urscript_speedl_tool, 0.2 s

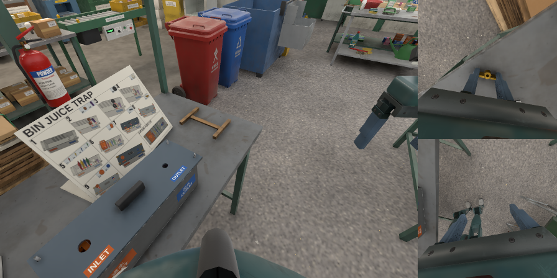R 340 254 256, 1 100 0, 100 -1 -4, 96. L -713 557 -78, 0 100 -1, -20 1 98, 35. Base. Camera 572, 0 69 72, 100 0 0

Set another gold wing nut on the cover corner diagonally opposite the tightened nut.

speedl(in_tool([0.000, 0.000, 0.000, 0.00, 0.00, 0.00]), a=5) # right
rq_move(34) # right
speedl(in_tool([-0.022, 0.010, -0.065, 0.00, 0.00, 0.05]), a=5) # left
rq_move(198) # left
set_base([0.000, 0.000, 0.00])
